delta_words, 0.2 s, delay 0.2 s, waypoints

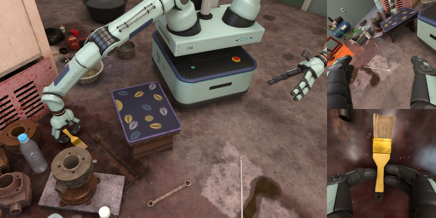R -449 1086 810, 7 100 -5, -66 0 -75, 20, tips 0 -25 159, 15 18 160, -15 18 160. L 548 704 815, -77 53 -34, -12 40 91, 152, tips 0 92 177, 15 -91 178, -15 -91 178. Camera 1090, 3 73 69, 100 -4 0

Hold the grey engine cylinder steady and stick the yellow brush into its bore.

R up 23 cw 1 close 19t500512495i500493497m500493497 L right 0
